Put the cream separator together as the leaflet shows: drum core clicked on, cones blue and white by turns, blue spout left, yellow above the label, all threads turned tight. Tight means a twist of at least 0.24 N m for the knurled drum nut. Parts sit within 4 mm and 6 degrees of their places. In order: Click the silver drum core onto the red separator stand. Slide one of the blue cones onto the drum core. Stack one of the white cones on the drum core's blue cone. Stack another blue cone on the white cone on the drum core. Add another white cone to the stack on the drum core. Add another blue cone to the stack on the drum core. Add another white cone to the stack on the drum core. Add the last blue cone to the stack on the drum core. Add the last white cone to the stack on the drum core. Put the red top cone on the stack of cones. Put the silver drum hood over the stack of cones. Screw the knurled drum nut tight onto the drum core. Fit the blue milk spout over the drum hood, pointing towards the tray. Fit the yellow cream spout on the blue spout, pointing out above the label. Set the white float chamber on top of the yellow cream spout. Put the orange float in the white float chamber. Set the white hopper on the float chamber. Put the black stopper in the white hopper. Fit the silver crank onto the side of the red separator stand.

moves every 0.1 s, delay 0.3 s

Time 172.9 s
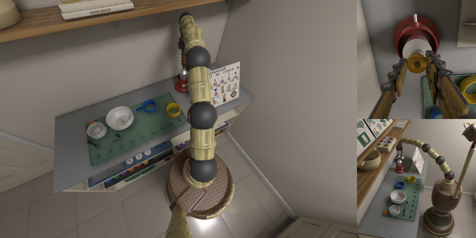C558 R514647473500600500544500410032e521576367

hold
hold
hold
R500500498
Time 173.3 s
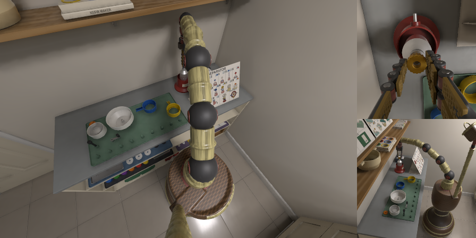C558 R513647472500600500544500410032e521576367

R500502498
R500503498
R500503498
R500504498
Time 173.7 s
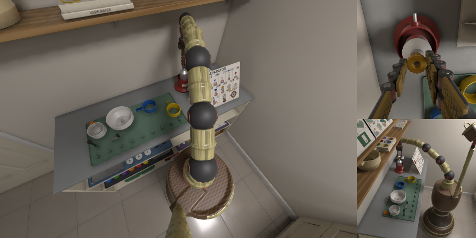C558 R513648472500600500544500410032e521576367

R500504498
hold
hold
R500500499500522500500
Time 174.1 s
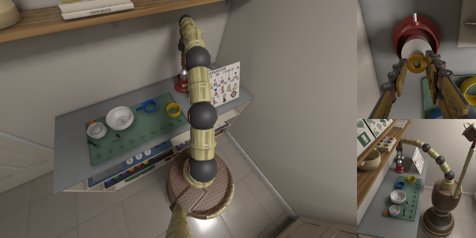C558 R513650472500600500544500410032e521576367

R500500499500545500500
R500500498500556500500
R499500498500557500500
R499500498500557500500
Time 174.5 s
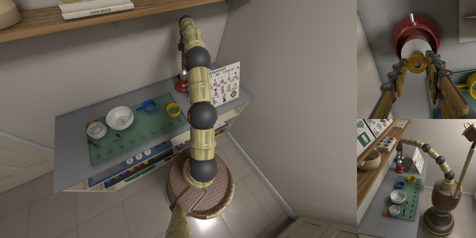C558 R513650472500600500525500403032e521577367

R499500498500557500500
R499500498500557500500
R499500498500557500500
R499500498500557500500
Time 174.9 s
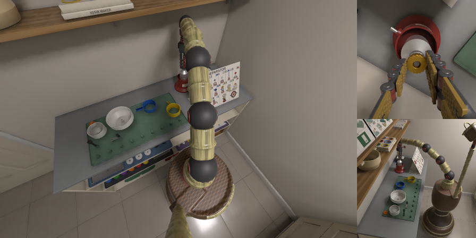C558 R513650472500600500447500415032e521576367

R499500498500557500500
R499500498500557500500
R499500498500557500500
R498500498500557500500
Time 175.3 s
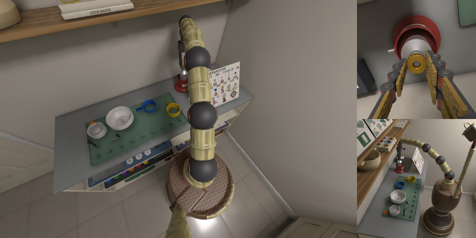C558 R513650472500600500402500481032e521576367

R498500498500557500500
R498500498500557500500
R498500498500557500500
R498500499500557500500
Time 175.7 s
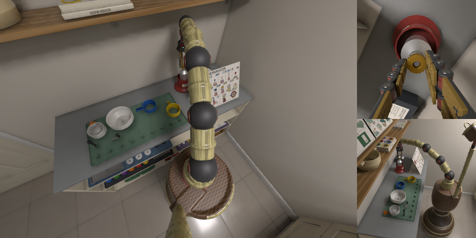C558 R513650472500600500419500558032e521576367

R498500499500557500500
R498500499500557500500
R498500499500557500500
R498500499500557500500
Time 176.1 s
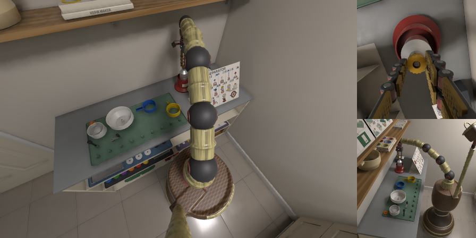C558 R513650472500600500487500599032e521576368

R498500499500557500500
R498500499500557500500
R498500499501553500500
R499500499501534500500
